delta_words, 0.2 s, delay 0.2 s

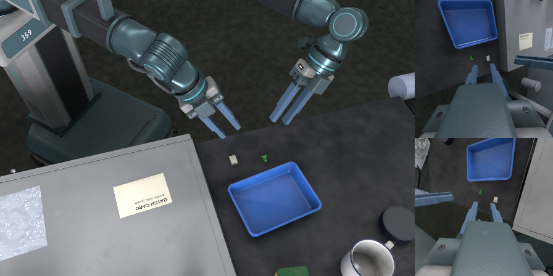R 56 667 478, 53 85 -4, -82 50 -29, 28. L 178 668 510, -43 85 -31, -85 -50 -19, 28. Camera 820, 1 83 56, 100 -1 0

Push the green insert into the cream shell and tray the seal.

R down 46 tipright 1 L down 45 tipnear 1 tipleft 1
